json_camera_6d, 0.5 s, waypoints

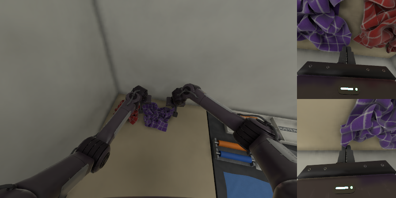R 168 45 849, 4 28 96, -100 -6 6, 2. L -32 27 866, 6 28 96, -99 -11 9, 2. Base. Head 0 49. Camera 1523, 0 -66 -75
{"right": {"position": [0.168, 0.045, 0.849], "rotation": [-0.077, 0.958, -0.277, -0.996, -0.063, 0.059], "gripper": 0.002}, "left": {"position": [-0.032, 0.027, 0.866], "rotation": [-0.130, 0.953, -0.274, -0.990, -0.108, 0.094], "gripper": 0.002}, "base": [0.000, 0.000, 0.000], "head": [0.001, 0.849]}

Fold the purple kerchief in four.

{"right": {"position": [0.172, 0.046, 0.845], "rotation": [-0.083, 0.957, -0.277, -0.996, -0.069, 0.062], "gripper": 0.003}, "left": {"position": [-0.032, 0.026, 0.866], "rotation": [-0.135, 0.953, -0.272, -0.989, -0.113, 0.094], "gripper": 0.003}, "base": [0.000, 0.000, 0.000], "head": [0.001, 0.849]}
